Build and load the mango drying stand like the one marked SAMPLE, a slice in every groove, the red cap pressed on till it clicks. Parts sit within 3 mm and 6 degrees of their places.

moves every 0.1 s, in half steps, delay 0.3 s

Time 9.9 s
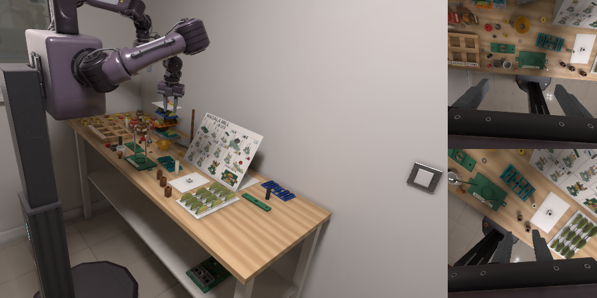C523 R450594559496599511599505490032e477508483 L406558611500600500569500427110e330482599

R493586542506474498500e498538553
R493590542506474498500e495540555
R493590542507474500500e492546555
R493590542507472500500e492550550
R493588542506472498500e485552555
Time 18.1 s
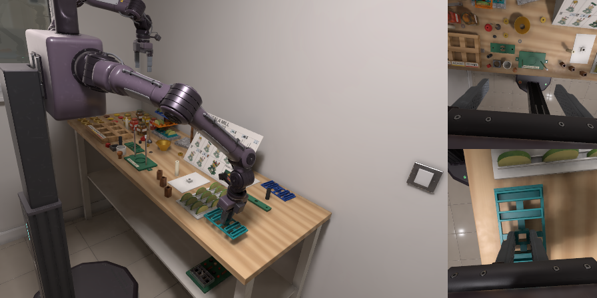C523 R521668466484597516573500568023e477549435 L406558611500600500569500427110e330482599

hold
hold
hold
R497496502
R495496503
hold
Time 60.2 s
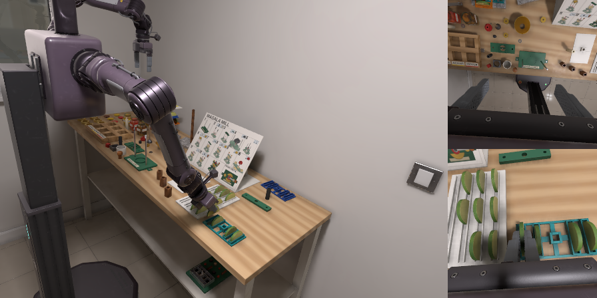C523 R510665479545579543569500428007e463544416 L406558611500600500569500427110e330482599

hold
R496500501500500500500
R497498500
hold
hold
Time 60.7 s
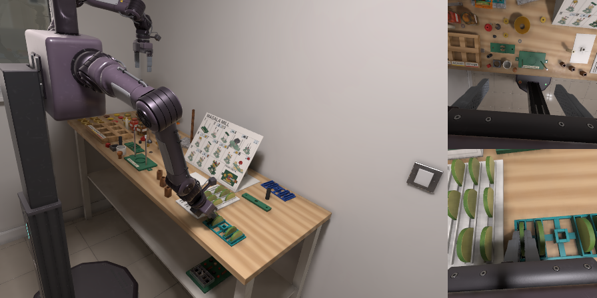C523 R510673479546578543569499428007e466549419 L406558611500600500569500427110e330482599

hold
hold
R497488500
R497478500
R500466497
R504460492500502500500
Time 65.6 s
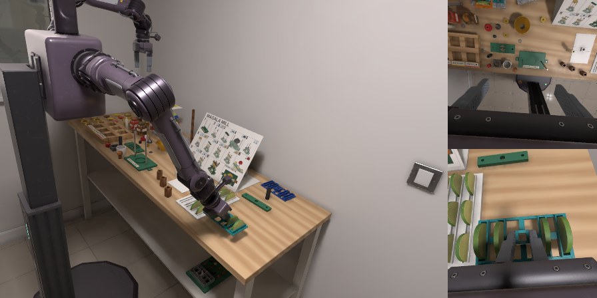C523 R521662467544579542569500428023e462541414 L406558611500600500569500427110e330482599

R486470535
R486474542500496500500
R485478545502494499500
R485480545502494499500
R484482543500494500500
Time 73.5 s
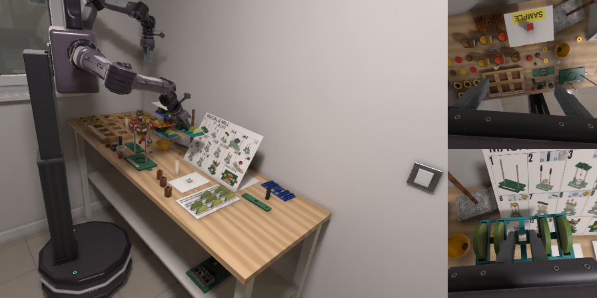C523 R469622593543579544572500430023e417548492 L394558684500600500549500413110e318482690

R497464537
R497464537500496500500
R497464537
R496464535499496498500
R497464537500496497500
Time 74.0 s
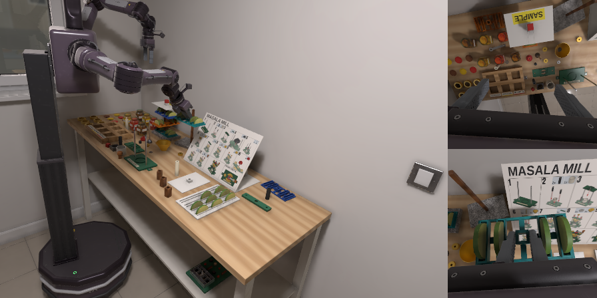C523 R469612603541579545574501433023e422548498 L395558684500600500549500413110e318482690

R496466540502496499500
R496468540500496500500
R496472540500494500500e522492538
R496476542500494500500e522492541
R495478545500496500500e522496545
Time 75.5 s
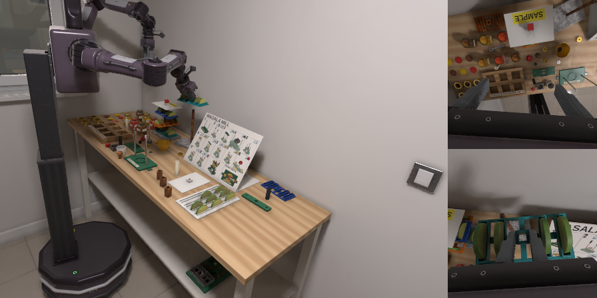C523 R469597639535579551582500443023e438546528 L394558684500600500549500413110e318482691

R496508547502494499500
R495510545502494499500
R496512542499496498500e502496545
R497510537499496498500e500498544
R498506531500496500500e498504536
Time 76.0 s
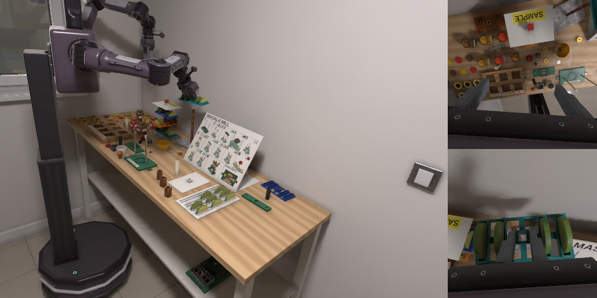C523 R469599653532579553585500448023e440547540 L394558684500600500549500413110e318482691

R497504520e499504523
R497502510502498499500
hold
R499498498
hold
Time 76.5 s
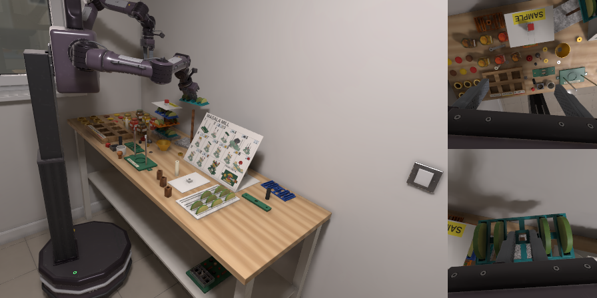C523 R469603661530579553587500450023e440548549 L394558684500600500549500413110e317482691

hold
hold
hold
R498496497
R498496494
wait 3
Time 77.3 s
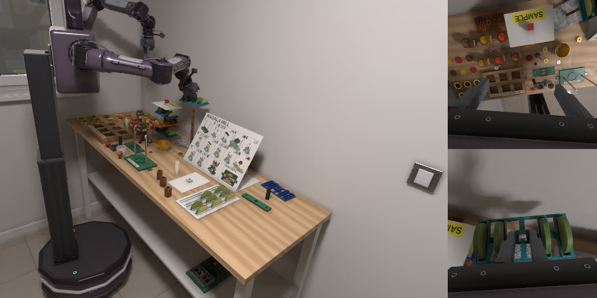C523 R469603662531579553587500451023e440548550 L394558684500600500549500413110e317483690

R497502500
R497508500
R496520501
R496528501
R496532501
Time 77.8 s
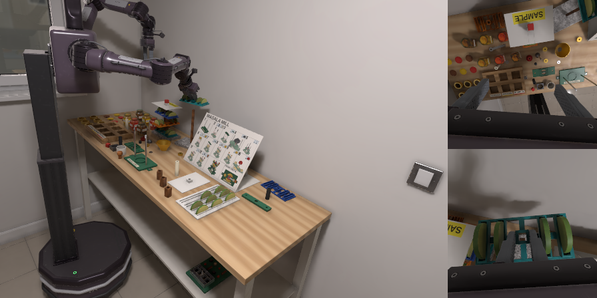C523 R469603661531579553587500451023e440548550 L394558684500600500549500413110e317482690

R497532500500502500500
R497530500
R497524500500500500500
R498522497
R498524497
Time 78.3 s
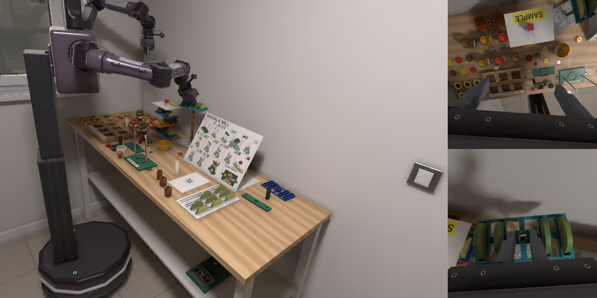C523 R469612662531579553587500450023e439552550 L394558684500600500549500413110e317483690

R498532497
R497538500e497510510
R496544498
R499544498
R498546497
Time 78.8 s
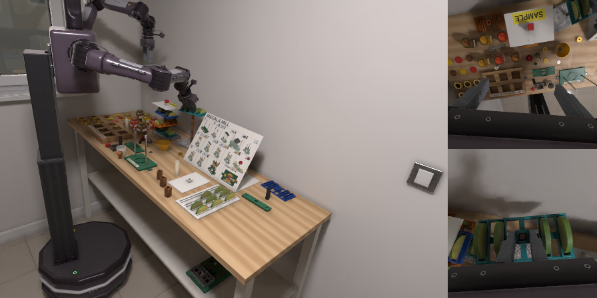C523 R468620662530579553587500450023e439556550 L394558684500600500549500413110e317483690

R498546497
R498548497
R498548497
R499546498
R497546500
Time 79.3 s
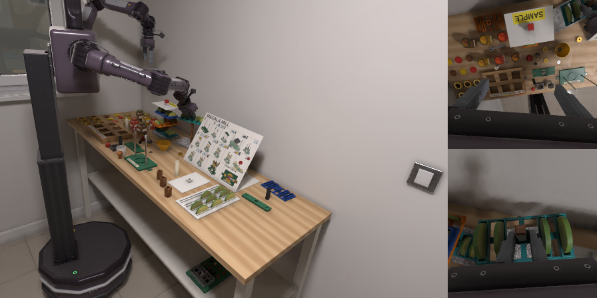C523 R468633662530579553587500450023e437560551 L394558684500600500549500413110e318482690

R496546498e493516517
R498546497
R498546497
R498548497
R498546497
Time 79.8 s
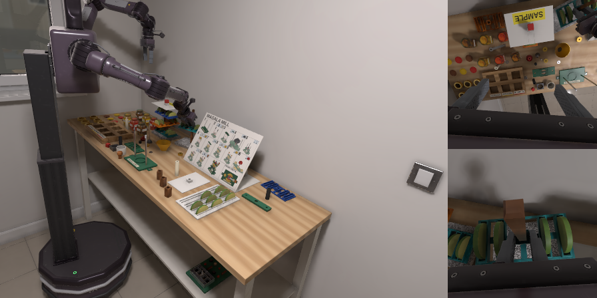C523 R469648662531579553587500450023e435567554 L394558684500600500549500413110e317482690

R496546498
R499544498
R498542497
R498534497
R498524497
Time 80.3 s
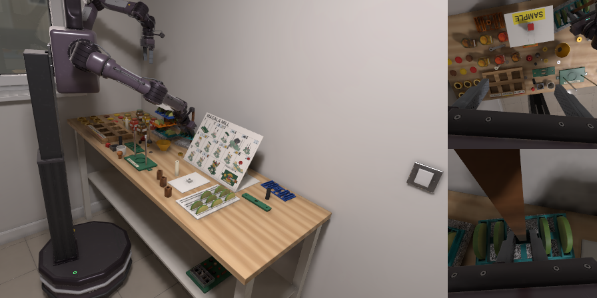C523 R469662662531579553587500450023e431574558 L394558684500600500549500413110e317482690

R496516498e494504519
R498512497500500500510
hold
hold
hold
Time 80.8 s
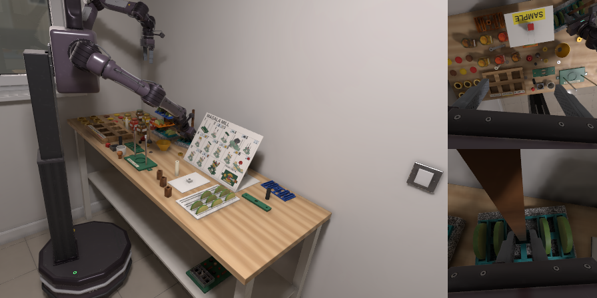C523 R468669662531579553587500450023e429576561 L394558684500600500549500413110e317482690

hold
R499498498
hold
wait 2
R494490492
R490478483
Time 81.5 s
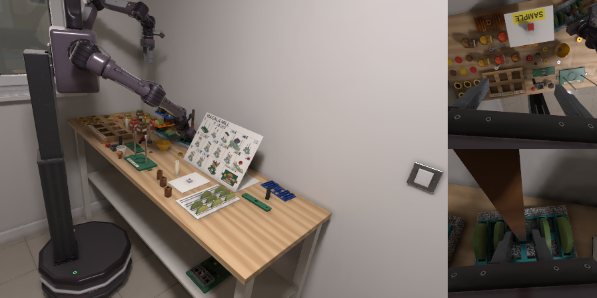C523 R468669662530579553587500450033e429577561 L394558684500600500549500413110e318482691

R485458469
R478444455
R471442435
R468454417e513470412
R469472404e504474406
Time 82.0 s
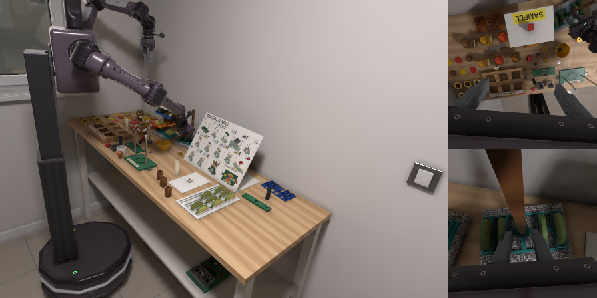C523 R466663658531579553587500450033e431574555 L394558684500600500549500413110e318482691

R469488397500502500505e494482409
R469496394e487478406
R469496394
R472496395
R472496395500502500500
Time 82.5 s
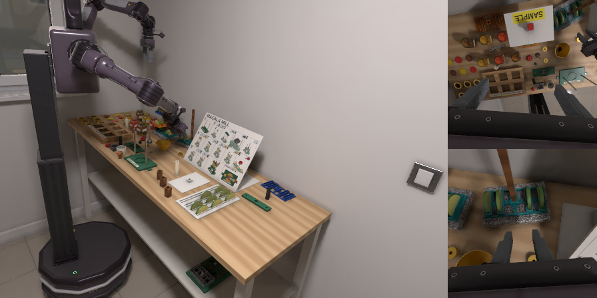C523 R457654634531579553586500449033e433567530 L394558684500600500549500413110e318482690

R476494394
R481496393
R488494393500502500500
R491494394
R495496393
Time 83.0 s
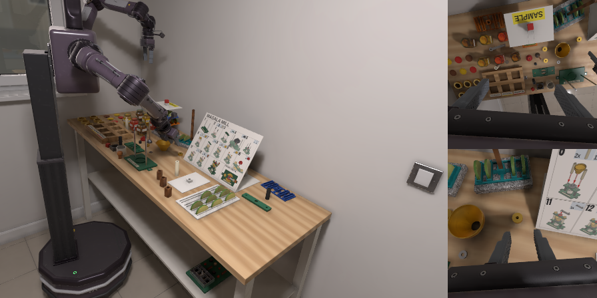C523 R450653604532579552586500448038e424560504 L394558684500600500549500413110e318482690

R501496391
R507496392500502500500
R511496394
R513496395
R516494395
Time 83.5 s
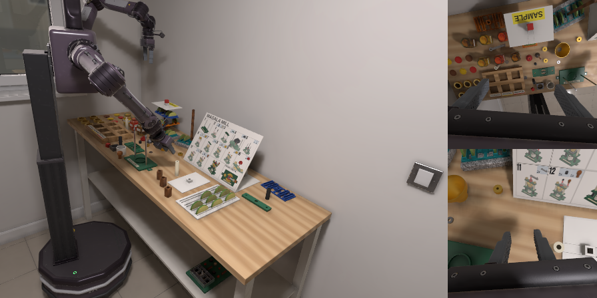C523 R449652575532579552585500448038e409548485 L394558684500600500549500413110e318482690

R516494395500502500500e457474477
R515494394e461478483
R516494395e469478488
R513498395500502500500
R513504405
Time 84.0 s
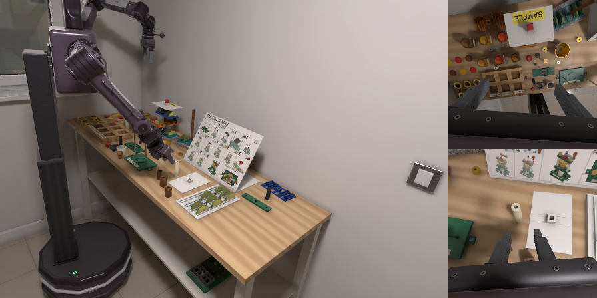C523 R454651545533579552584500446038e396538477 L394558684500600500549500413110e318482690

R513516415 L497500502
R510536441
R503552466
R501546487
R498530497
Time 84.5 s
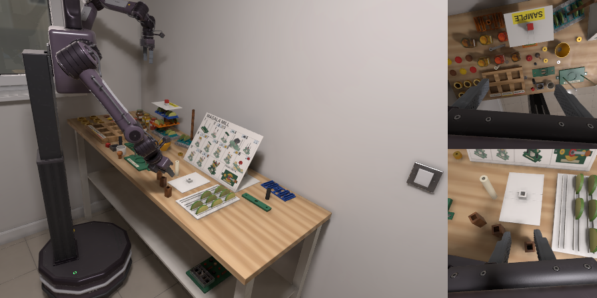C523 R458653519534579552584500446038e391534475 L394558684500600500549500413110e318482690

R496512501
R496502501
hold
hold
hold
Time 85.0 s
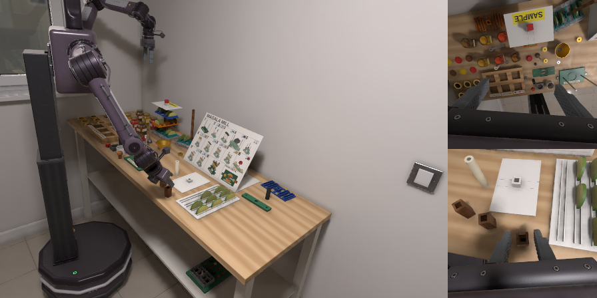C523 R458663516533579552584500446038e397539478 L395558684500600500549500413110e318482691

hold
R500498503
R498498504
hold
hold
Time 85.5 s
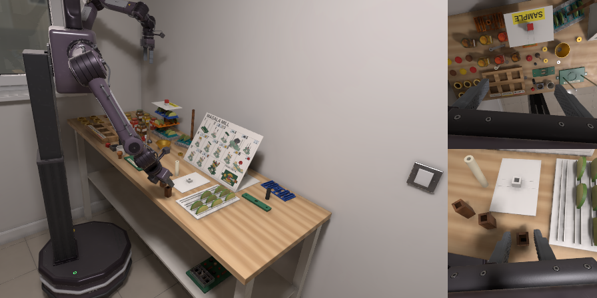C523 R458663516533579552584500446038e397540478 L395558684500600500549500413110e318482690

hold
R498506501
R498514501
R497526500500502500500
R497534500
R497528500
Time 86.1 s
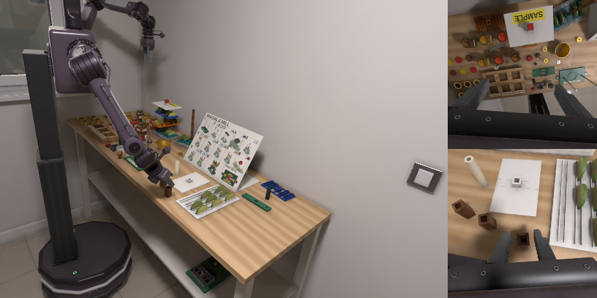C523 R458663516533579552584500446038e398540478 L394558684500600500549500413110e318482691

R497518500
hold
hold
hold
R498498501500500500463
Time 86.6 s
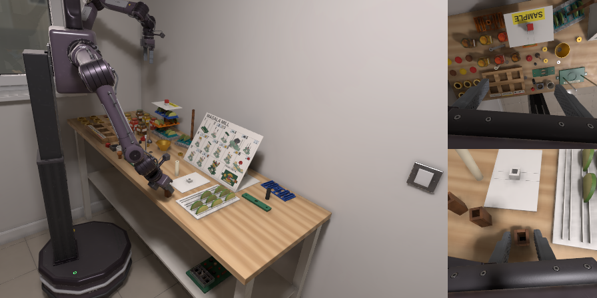C523 R458671516534579552583500445038e403545481 L395558684500600500549500413110e318482691

hold
hold
hold
hold
hold
hold
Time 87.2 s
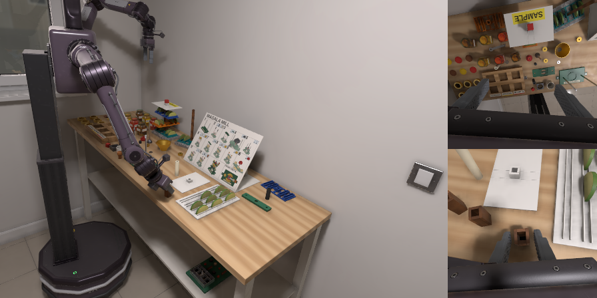C523 R458671516534579552583500445037e403545481 L395558684500600500549500413110e318482690

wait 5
R496498501
hold
hold
hold
R497486500
R497472500
R496452501499500498500
R496432505
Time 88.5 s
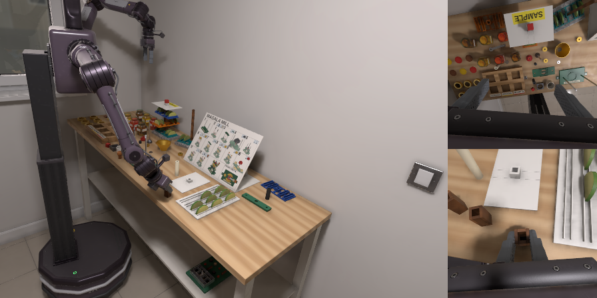C523 R458671516534579552583500445022e403545481 L394558684500600500549500413110e318482691

R498418518
R501416539e450464482
R502430565e465482488
R501448585
R504458595500498500500
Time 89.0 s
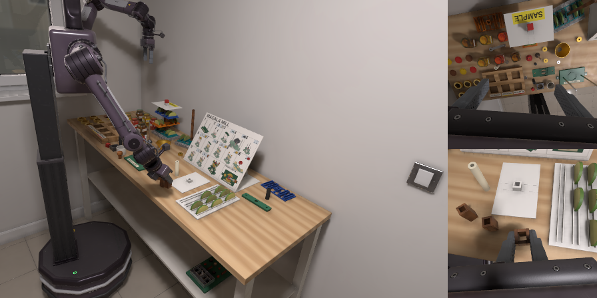C523 R458657518534579551583499445022e394536476 L394558684500600500549500413110e318482691

R504462598
R505462600
R504462598
R502464596500498500500
R504462598
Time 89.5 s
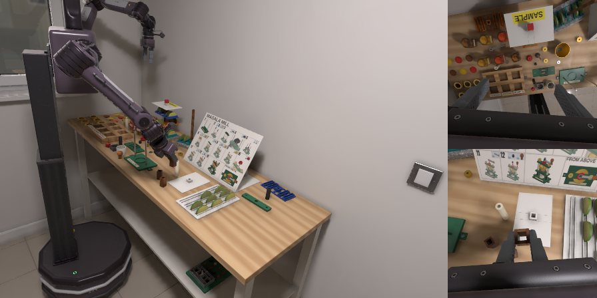C523 R460642540534579551584499445022e390534475 L395558684500600500549500413110e318483690

R502462599502498499500
R502464599
R504462598
R504462598500498500500
R504462598
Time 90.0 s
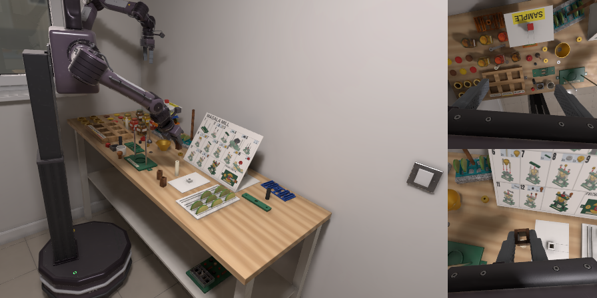C523 R462633567533579552584500447022e399539479 L394558684500600500549500413110e318483690

R504462598e568520557
R502462596e566518566
R504462598499498498500e565516571
R501464598
R504462598500498500500
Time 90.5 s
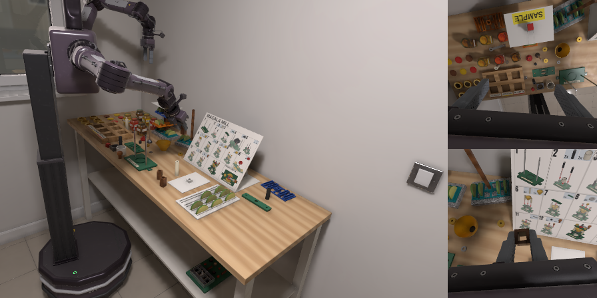C523 R464622597533579552585500447022e418547493 L395558684500600500549500413110e318482690

R502464596
R502462596
R502462596
R502462596500498500500e534492599
R502462596e528482601
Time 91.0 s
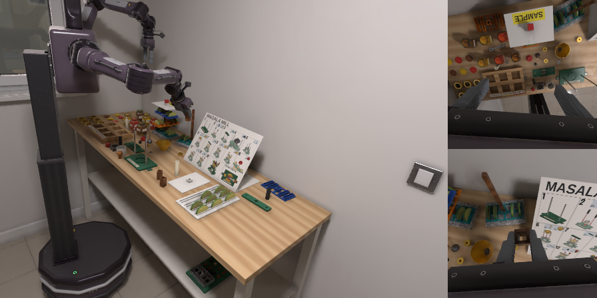C523 R466613621532579552586499449022e431550510 L394558684500600500549500413110e318482691

R501462595
R502466589
R501472578
R500488559502498499500
R501506539
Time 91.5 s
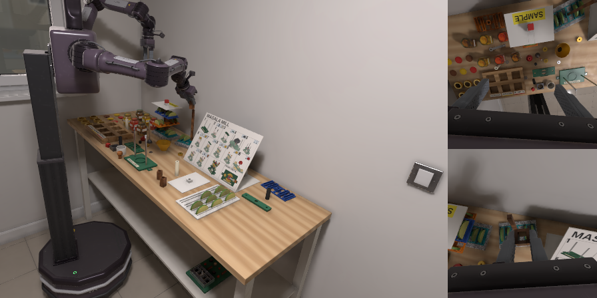C523 R467603648531579553586500449022e439547537 L394558684500600500549500413110e318483690

R500520517
R498522501
R499512496
hold
hold
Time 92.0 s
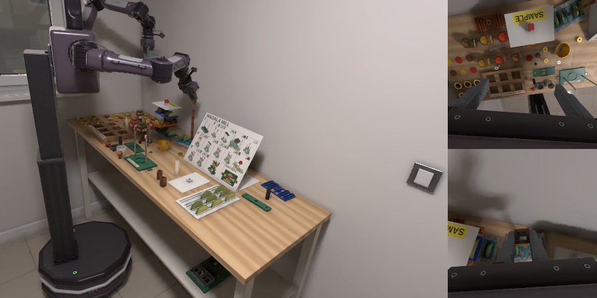C523 R468603663531579553587500450022e440548551 L394558685500600500549500413110e317483690

hold
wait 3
R499498496
hold
hold
hold
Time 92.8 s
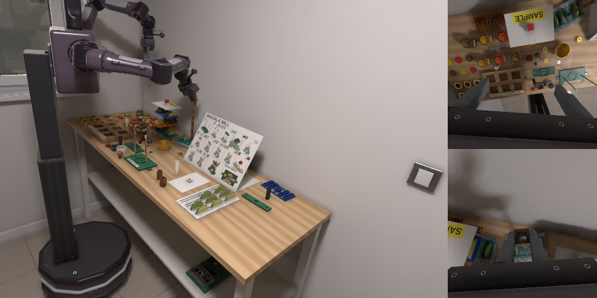C523 R469604663531579553587500450022e440548551 L394558684500600500549500413110e318483690

R496510498
R498520497
R498524497
R498522497
R498522497500500500500
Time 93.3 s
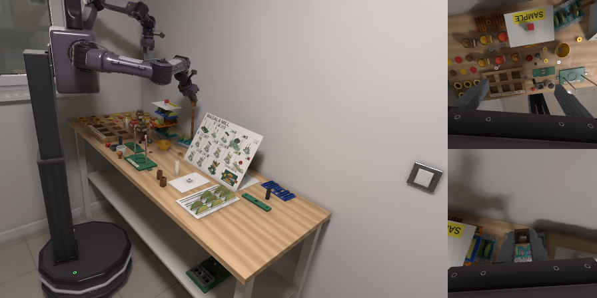C523 R468606662531579553587500450022e440549550 L394558684500600500549500413110e318483690

R498524497
R498536497e497510507
R498552497
R498568497
R498580497
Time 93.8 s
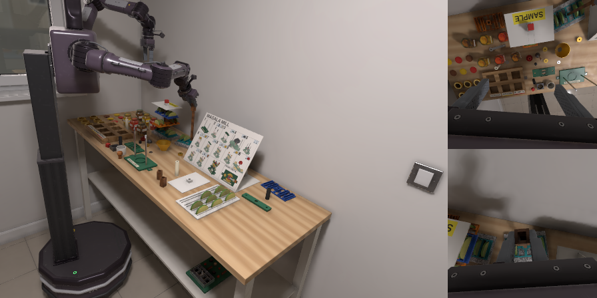C523 R469614662531579553587500450022e439552550 L394558684500600500549500413110e318482690

R498584497
R498584497e490532517
R498584497
R498584497500500500500
R498580497
